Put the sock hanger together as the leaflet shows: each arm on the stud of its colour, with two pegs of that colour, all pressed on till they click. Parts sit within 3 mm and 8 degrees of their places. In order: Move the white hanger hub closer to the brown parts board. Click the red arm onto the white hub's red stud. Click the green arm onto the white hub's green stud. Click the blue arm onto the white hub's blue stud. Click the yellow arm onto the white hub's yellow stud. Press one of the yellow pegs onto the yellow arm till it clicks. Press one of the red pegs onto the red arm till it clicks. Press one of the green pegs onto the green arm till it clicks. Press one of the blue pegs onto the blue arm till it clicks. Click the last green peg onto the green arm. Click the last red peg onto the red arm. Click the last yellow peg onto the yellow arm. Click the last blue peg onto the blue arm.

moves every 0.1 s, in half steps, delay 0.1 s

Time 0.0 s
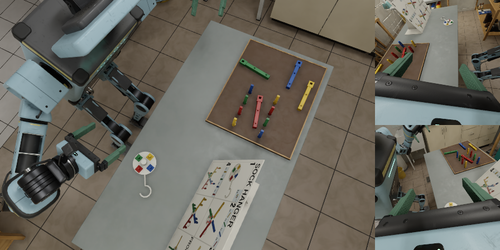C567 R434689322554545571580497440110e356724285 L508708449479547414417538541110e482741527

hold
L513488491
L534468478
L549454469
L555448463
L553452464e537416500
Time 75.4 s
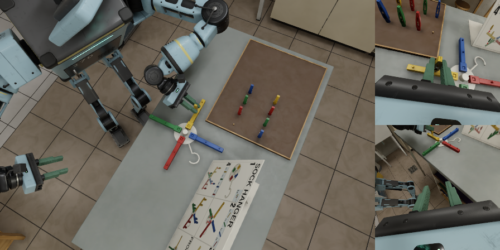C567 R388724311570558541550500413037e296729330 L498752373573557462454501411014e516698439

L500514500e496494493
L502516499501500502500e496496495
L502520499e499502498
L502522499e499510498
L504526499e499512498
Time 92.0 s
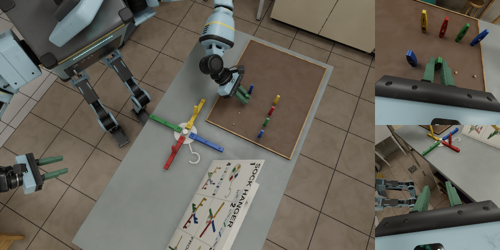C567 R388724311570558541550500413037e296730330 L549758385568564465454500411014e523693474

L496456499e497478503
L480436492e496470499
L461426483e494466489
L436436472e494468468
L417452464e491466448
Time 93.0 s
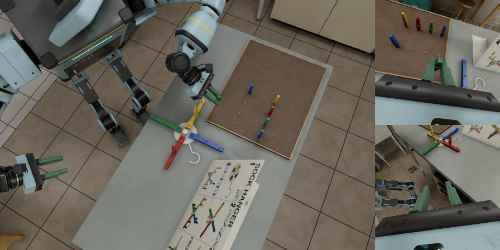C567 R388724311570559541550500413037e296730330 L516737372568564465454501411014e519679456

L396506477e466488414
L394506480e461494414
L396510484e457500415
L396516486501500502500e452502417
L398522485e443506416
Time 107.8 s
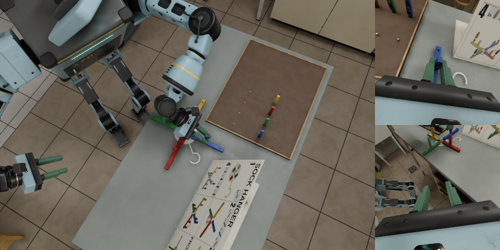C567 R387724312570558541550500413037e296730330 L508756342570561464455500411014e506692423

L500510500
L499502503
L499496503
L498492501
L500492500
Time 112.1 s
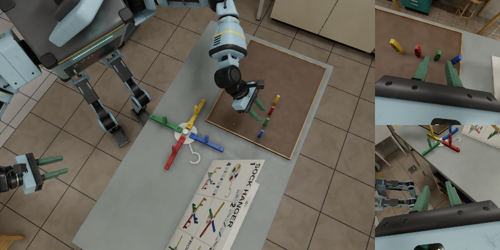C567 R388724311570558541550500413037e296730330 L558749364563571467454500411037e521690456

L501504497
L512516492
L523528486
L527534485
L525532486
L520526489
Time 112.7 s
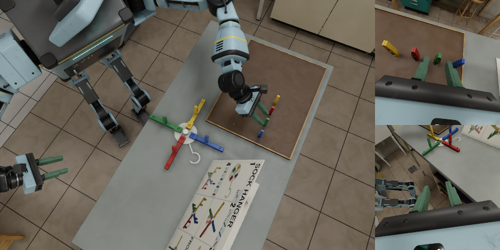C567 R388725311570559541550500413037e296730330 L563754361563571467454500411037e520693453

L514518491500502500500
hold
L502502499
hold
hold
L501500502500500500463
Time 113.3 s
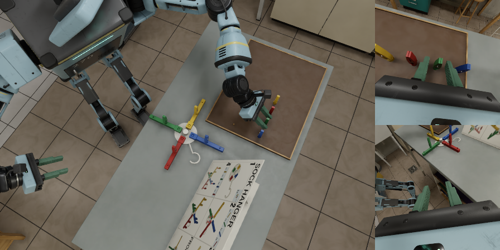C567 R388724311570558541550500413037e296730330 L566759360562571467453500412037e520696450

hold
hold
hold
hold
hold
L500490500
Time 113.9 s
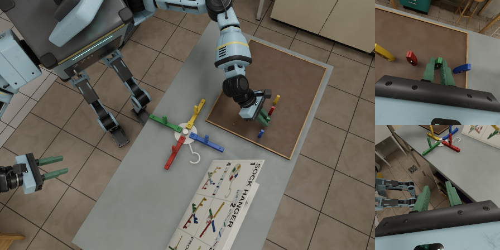C567 R388724311570558541550500413037e296730330 L566759360562571467453500412014e520696451

L500470500e499480498
L483448499
L456436500
L431440502
L414450501
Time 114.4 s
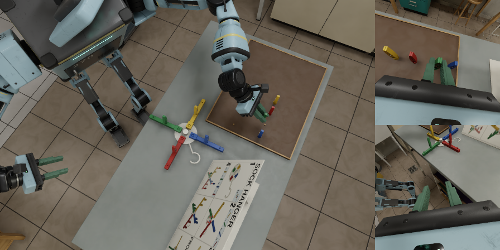C567 R388724311570558541550500413037e296730330 L557745360562571467453500412014e520689453

L406460501e493466498
L402468503501498502500
L398474504
L396478505
L397480506
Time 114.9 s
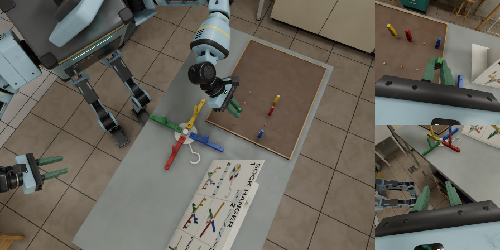C567 R388725311570558541550500413037e296730330 L533737360563571467454500411014e518683452

L395484507e484474470
L396484509e480472464
L396486511e479476463
L397488513e475480456
L397490513501498502500e471480451
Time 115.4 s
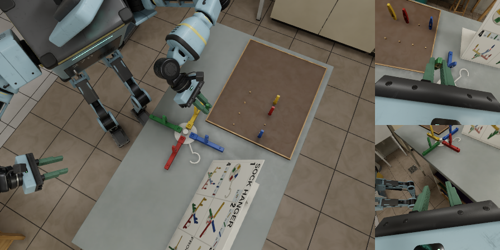C567 R388724311570558541550500413037e296730330 L505732363563570467454500411014e514676444

L395496513e467484445
L396500515503500501500e462484443
L396506517503500501500
L398512517
L400524516e438482434
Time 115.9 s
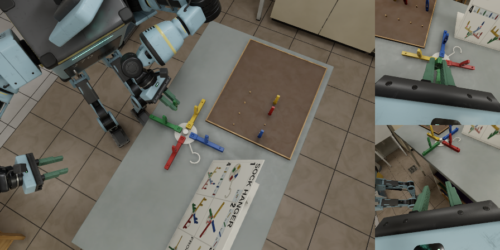C567 R388725311570559541550500413037e296730330 L477731367563571468454500411014e505672429

L404538515e429482433
L418554514e441512435
L440570511501500502500e446520444
L464570506e453512459
L484556503e470514474
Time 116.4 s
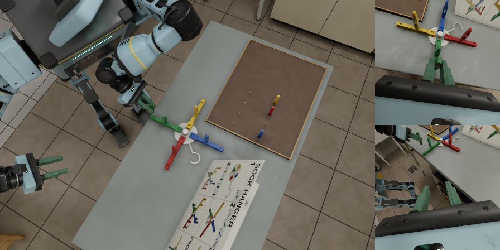C567 R388724311570559541550500413037e296730330 L456744370563570467454500411014e488672411

L494538502
hold
L500504500
hold
hold
L502500499501498497500
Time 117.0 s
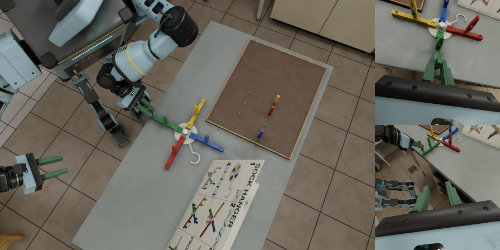C567 R388724311570558541550500413037e296730330 L454751370563571467454500411014e485675407

L506500498
L504502499501500497500
L504502499499500498500
L502508499
L501512502
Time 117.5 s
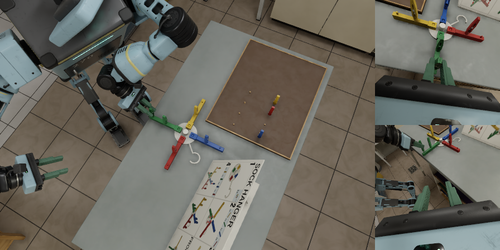C567 R388724311570558541550500413037e296730330 L455751370564570468455501411014e484675407

L500514500
L502514499
L502518499
L502522499
L504524499
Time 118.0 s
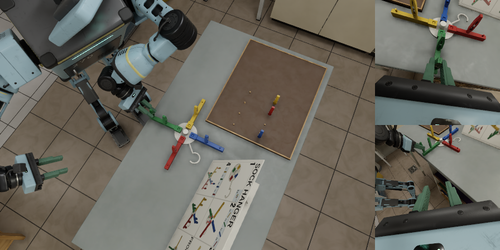C567 R388724312570558541550500413037e296730330 L455754370565569468455501411014e484677406

L504522499
hold
hold
hold
L502512499503500503500
L502502499
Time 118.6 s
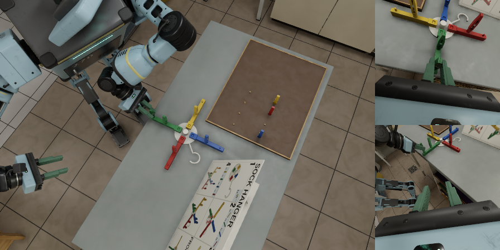C567 R388725312570558541550500413037e296730330 L455755370565568467455501411014e484678405

L501496502
L501492502
hold
hold
hold
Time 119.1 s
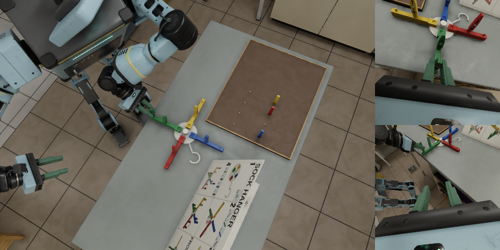C567 R388724311570558541550500413037e296730330 L455754370564570468455501411014e484677406

L499504498
L500508500
L500506500
hold
hold
L500502500500500500523
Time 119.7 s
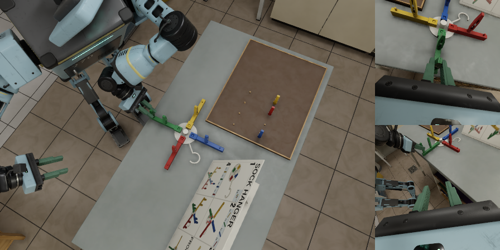C567 R388724311570558541550500413037e296730330 L455755370565569468455501411014e484678405

hold
hold
hold
L491488505e494488500
L473468515e482478497
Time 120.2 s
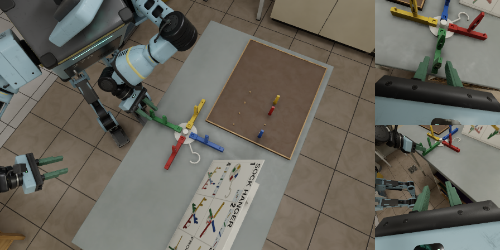C567 R388725311570559541550500413037e296730330 L455755370565569468455501411037e484678405

L466446526e484466503
L475426533e483436518
L511426532499500498500e499420540
L556442524499500496500e539440561
L590462512499500496500e572476571
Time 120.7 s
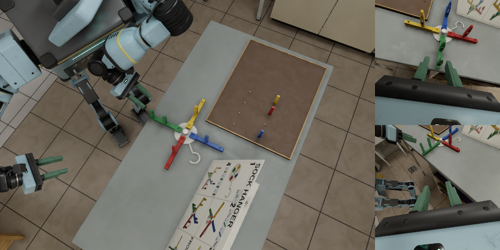C567 R387724311570558541550500413037e296730330 L452738377565568467454501411037e481664410

L604478504497500497500e581502574
L606490501496500495500
L605496499
L604500497499500496500
L605504499496500495500
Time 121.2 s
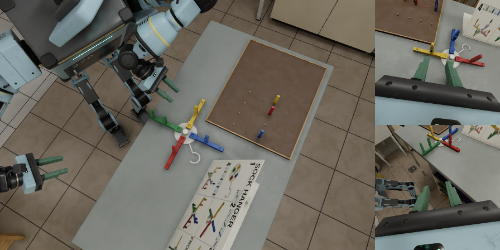C567 R388724311570558541550500413037e296730330 L481734379567566466455501411037e501663431

L605504499496500495500
L606506501498500494500e555548579
L606506501498500494500e548552577
L606508503496500495500e541550579
L602510504e533552575
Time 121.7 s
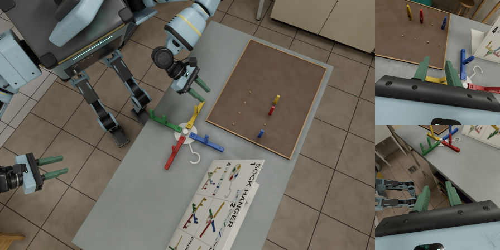C567 R388724311570558541550500413037e296730330 L512736379570562465455501411037e517675457

L602512504496500495500e524542566
L604514504e514528556
L602516502498502494500e509522546
L601520499e506518536
L599524495497500497500e504520520
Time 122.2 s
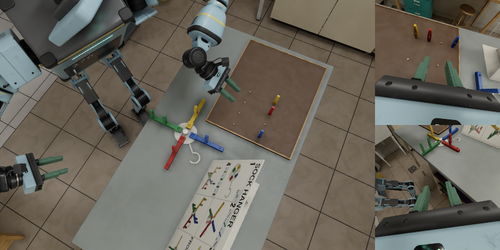C567 R388725311570558541550500413037e296730330 L538741380572559463454501411037e521683469

L596528490497500497500e504522507
L587534484e504520492
L570536481e503518482
L548528480497500499500e502516480
L527520487e501510483
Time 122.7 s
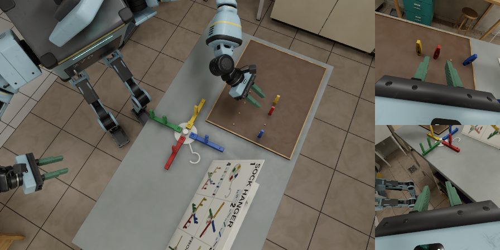C567 R388725311570559541550500413037e296730330 L561749378573558463454501411037e522688470

L510508492
hold
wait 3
L499500498
L499500496
hold
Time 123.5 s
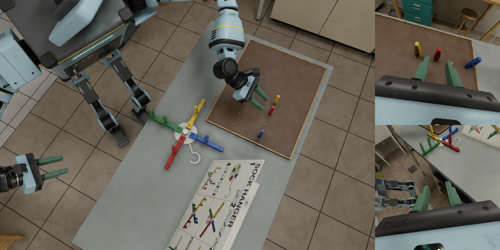C567 R388724311570558541550500413037e296730330 L563751376573557462454500411037e522689468

hold
hold
L516510492
L531522486
L535528484
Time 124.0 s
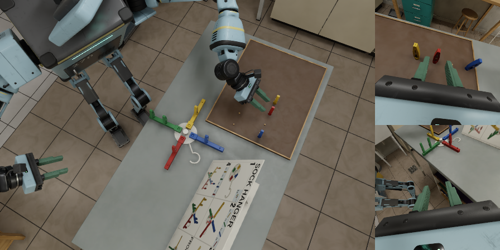C567 R388724311570558541550500413037e296730330 L566753375573557463454500411037e522690467

L532524483
L525518486
L516512491
L510506497
hold
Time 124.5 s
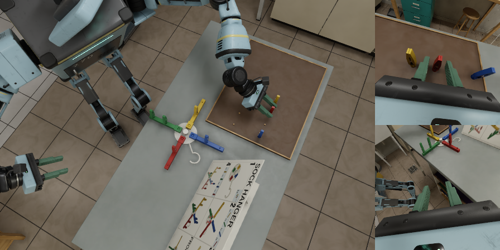C567 R388725311570559541550500413037e296730330 L573758371573557463454500411037e522694461

hold
hold
L500500500500500500463
hold
hold
hold
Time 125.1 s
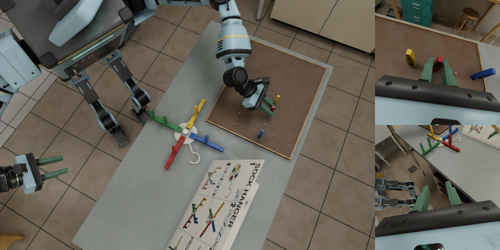C567 R388724311570558541550500413037e296730330 L573758371573557462454500411015e522694461

hold
hold
L497488499
Re500502500 L497468499e499478504
L484450489
L458442469
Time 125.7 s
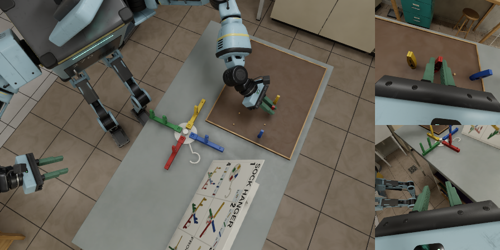C567 R388725311570559541550500413037e296730330 L572754371573557462454500411014e522690461

L436448452
L422462443e485474448
L415474439e481474443
L413480440e479484435
L412486443e476490432
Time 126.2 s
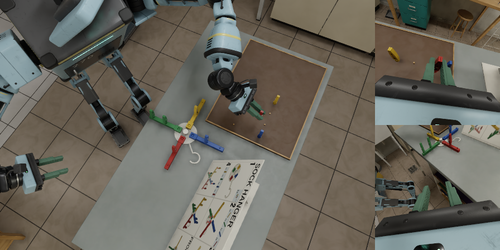C567 R388724311570559541550500413037e296730330 L556743358573557462454500411014e519685452

L410490443e472490433
L407492446e467490433
L405492449e463490432
L404494451
L403494454
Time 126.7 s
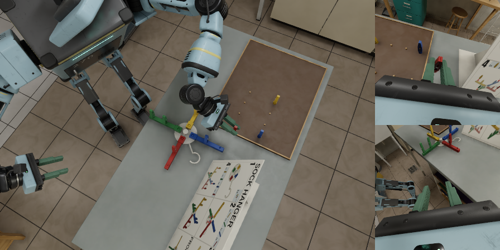C567 R388724311570559541550500413037e296730330 L528739341573557462454500411014e509681429

L402496457501500502500
L400498459e451498440
L401500461e444498438
L400500463e440502440
L398506464e437506443
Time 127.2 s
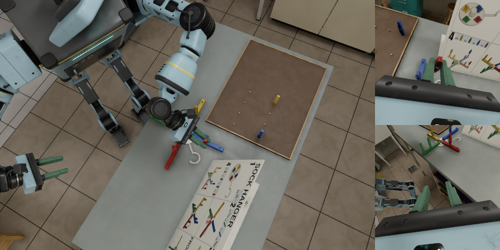C567 R388725311570559541550500413037e296730330 L504738331573557463454500411014e498682416

L400512465
L403520469
L410530470
L432540478
L462542487
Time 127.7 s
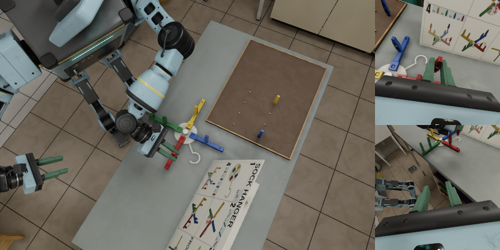C567 R388724311570559541550500413037e296730330 L477743321573558463454501411014e480686401

L485534494
L497518499
hold
hold
hold
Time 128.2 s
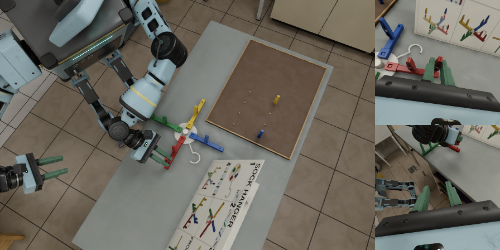C567 R388724311570558541550500413037e296730330 L472750319573557463454500411014e476691397

L498502501498498501500
L495506504
L495510504
L498512501
L500512500
L500514500
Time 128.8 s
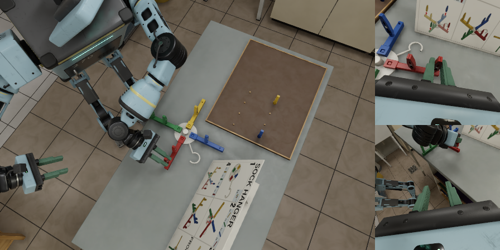C567 R388724311570558541550500413037e296730330 L471752320573557463455499411014e475693397

L500514500
L500514500
L502516499
L502520499
L502524499
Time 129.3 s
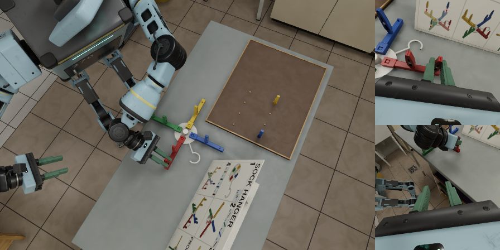C567 R388724312570558541550500413037e296730330 L471754320573556462455499411014e475694397

L504526499
hold
hold
hold
L502510499
L500502500
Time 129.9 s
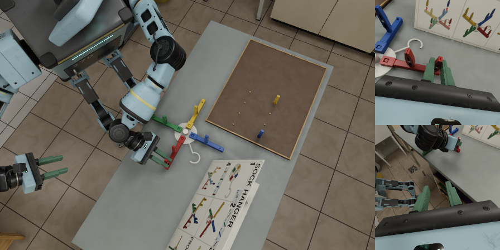C567 R388724312570558541550500413037e296730330 L471755320574556462455499411014e475695397

L500496500
L500492500
L500492500
hold
hold
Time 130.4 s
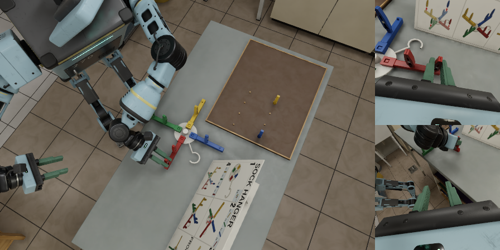C567 R388724311570558541550500413037e296730330 L471754320573557463455500411014e475694397

L500504500
L500508500e495498497
hold
hold
hold
L500502500500498500523
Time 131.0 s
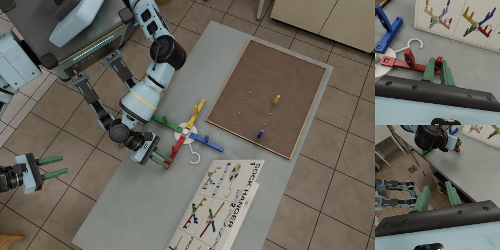C567 R388724311570558541550500413037e296730330 L471755320573557463455500411014e475694397

hold
hold
hold
hold
hold
L488490508
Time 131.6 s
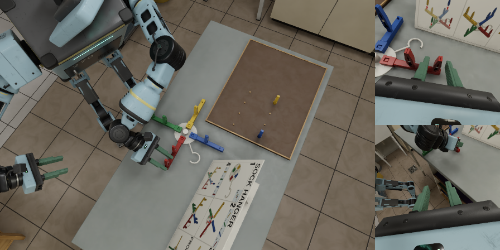C567 R388724311570559541550500413037e296730330 L471755320574557463456500410037e474694396

L466472519
L448454534
L440442549
L457436562
L490438573501500502500e530444526
